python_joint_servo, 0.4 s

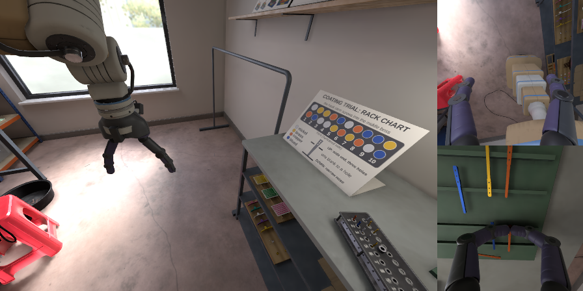R joints 44 121 -96 85 -42 26 -131, 8 -713 837, 0 0 -100, -97 -26 0, 0, tips 0 -9 129, 0 8 130. L joints 140 13 -121 92 -72 46 -107, 400 177 1058, 0 0 -100, 0 -100 0, 126, tips 0 75 146, 0 -74 147. Torso joints 450. Base. Head -2 36. Camera 111 -5 1335, 81 -2 -59, -3 -100 0
right.servo_j([0.764, 2.119, -1.671, 1.488, -0.733, 0.461, -2.280])
right.gripper.move(0.000)
right.move_thumb(0.000, -0.009, 0.129)
right.move_index(0.000, 0.008, 0.130)
left.servo_j([2.439, 0.234, -2.113, 1.601, -1.249, 0.796, -1.871])
left.gripper.move(0.126)
left.move_thumb(0.000, 0.075, 0.146)
left.move_index(0.000, -0.074, 0.147)
torso.move(0.450)
base.move(0.000, 0.000, 0.000)
head.move(-0.032, 0.631)

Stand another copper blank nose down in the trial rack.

right.servo_j([0.756, 2.144, -1.641, 1.507, -0.750, 0.471, -2.265])
right.move_thumb(0.000, -0.004, 0.127)
right.move_index(0.000, 0.001, 0.126)
left.servo_j([2.440, 0.236, -2.113, 1.602, -1.249, 0.795, -1.871])
